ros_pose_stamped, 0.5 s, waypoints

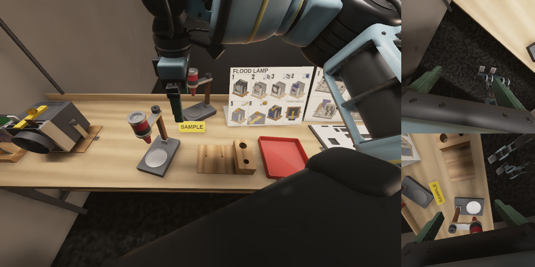R 466 -99 1132, 2 -2 -100, -91 40 -3, 110. L 412 466 1143, 0 0 -100, 0 -100 0, 110. Base. Head -22 49. Camera 170 -31 1344, 61 -25 -75, -38 -92 0
right_pose: {position: {x: 0.4659, y: -0.0990, z: 1.1322}, orientation: {x: -0.546, y: 0.838, z: -0.015, w: 0.003}}
right_gripper: {position: 0.1099}
left_pose: {position: {x: 0.4118, y: 0.4663, z: 1.1430}, orientation: {x: 1.000, y: 0.000, z: 0.001, w: 0.001}}
left_gripper: {position: 0.1100}
base: {forward: 0.0000, left: 0.0000, turn_left: 0.000}
head: {pan: -0.393, tilt: 0.847}

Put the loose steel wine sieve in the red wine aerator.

right_pose: {position: {x: 0.4640, y: -0.1027, z: 1.1319}, orientation: {x: -0.546, y: 0.838, z: -0.014, w: -0.001}}
left_pose: {position: {x: 0.4122, y: 0.4668, z: 1.1426}, orientation: {x: 1.000, y: 0.000, z: 0.001, w: 0.001}}
head: {pan: -0.391, tilt: 0.846}
